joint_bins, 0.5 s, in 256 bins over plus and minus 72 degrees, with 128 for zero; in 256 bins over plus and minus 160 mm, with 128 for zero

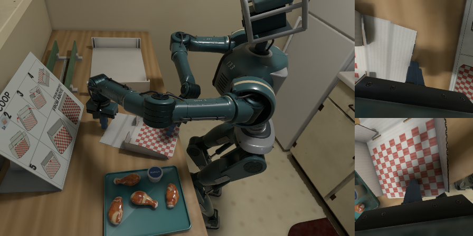R joints 90 -13 -99 101 -113 74 -59, 302 193 16, 26 27 -93, -2 -96 -28, 0. L joints 100 33 -114 71 103 -76 124, 568 233 17, 1 2 -100, 100 -2 0, 0. Torso joints 343. Base. Camera 225 865 737, 6 -73 -68, -98 -18 12

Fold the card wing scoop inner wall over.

128 128 128 128 128 128 128 0 132 131 127 136 128 127 132 0 127 128 128 128
